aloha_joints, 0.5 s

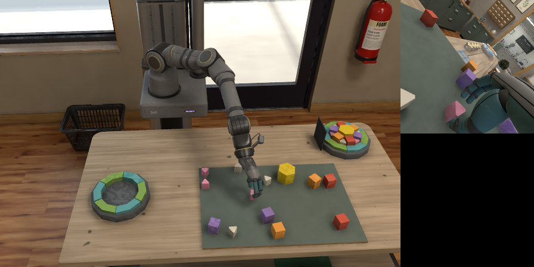R joints -57 72 -58 58 64 30 -9, 642 316 47, 13 3 -99, 96 23 13, 36, tips 12 15 104, 20 64 106, 6 63 105. Torso joints 562. Base. Camera 1418 124 974, -75 2 -66, 4 100 -1
[-0.999, 1.264, -1.017, 1.014, 1.118, 0.525, -0.159, 0.44, 0.012, 0.015, 0.104, 0.020, 0.064, 0.106, 0.006, 0.063, 0.105, 0.562, 0.000, 0.000, 0.000]

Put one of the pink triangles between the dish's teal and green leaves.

[-0.994, 1.279, -1.003, 1.012, 1.123, 0.505, -0.160, 0.37, 0.012, 0.020, 0.104, 0.020, 0.058, 0.106, 0.006, 0.058, 0.105, 0.562, 0.000, 0.000, 0.000]
